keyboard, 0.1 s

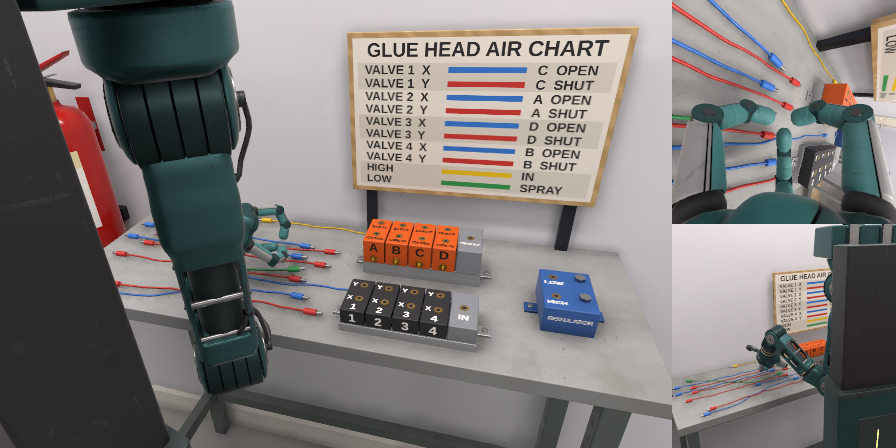R -129 476 780, 68 62 39, 73 -53 -42, 20, tips 0 -20 136, 15 9 135, -15 9 135. Base. Camera 534, -3 48 87, 100 5 0

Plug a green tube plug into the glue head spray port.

> f4 s2 i1 e6 j5 z3
